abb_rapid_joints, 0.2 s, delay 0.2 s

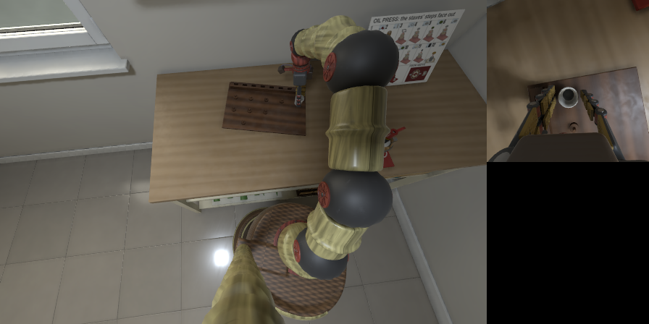R joints -13 29 26 72 -16 57 112, 692 80 47, 0 -24 -97, -100 1 0, 57. Torso joints 174. Base. Camera 34 206 779, 35 8 -93, 23 -97 0
MoveAbsJ [-12.5,29.0,26.1,71.7,-16.4,57.0,112.4], vmax, fine, tool0;
g_MoveTo 56.6;
Set_torso [173.7];
Set_base [0.0,0.0,0.0];

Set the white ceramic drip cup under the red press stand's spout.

g_MoveTo 36.7;
